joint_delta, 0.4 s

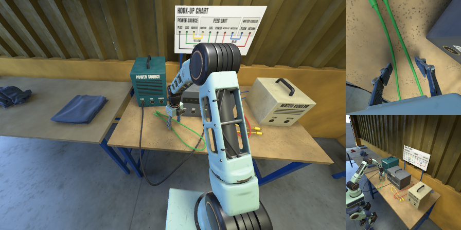R joints -16 42 7 97 -6 42 -24, 518 183 25, 0 0 -100, 76 -65 0, 76. Torso joints 345. Base. Camera 0 143 662, 69 7 -72, 10 -100 0

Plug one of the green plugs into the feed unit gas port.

R504465505497504538497500 B500500500
